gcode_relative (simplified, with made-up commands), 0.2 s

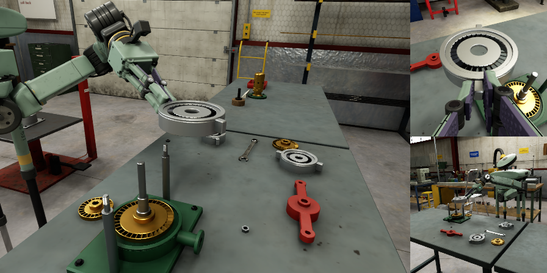R 813 -81 227, 74 -37 -56, -44 -90 0, 12. Base. Camera 1031 -546 359, -25 89 -38, 96 29 4

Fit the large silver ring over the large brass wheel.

G91 G1 X-13.1 Y-31.0 Z2.9 A0.0 B-0.1 C6.8 S0.0
